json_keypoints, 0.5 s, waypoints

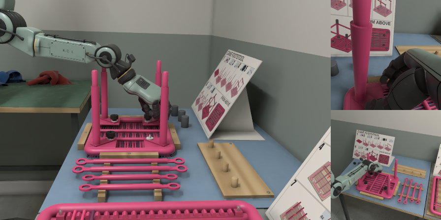R 622 99 55, 11 36 -93, 95 -31 -1, 48, tips 34 15 150, 31 82 150, 8 82 150, -13 49 80. Base. Camera 831 -949 372, -16 95 -27, 98 18 3
{"arm": {"points": [608.9, 55.3, 166.3, 589.9, 109.6, 55.7, 654.0, 88.4, 54.9], "thumb": [34.4, 15.5, 150.1], "index": [30.9, 82.0, 150.1], "middle": [7.8, 82.3, 150.1], "ring": [-13.3, 48.6, 79.7]}, "base": [0.0, 0.0, 0.000]}

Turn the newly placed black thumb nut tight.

{"arm": {"points": [582.9, 47.4, 167.8, 580.7, 95.4, 56.7, 611.1, 85.8, 56.5], "thumb": [8.8, 52.8, 141.3], "middle": [7.8, 82.9, 150.1], "ring": [-13.2, 48.6, 79.8]}, "base": [0.2, 0.0, -0.006]}
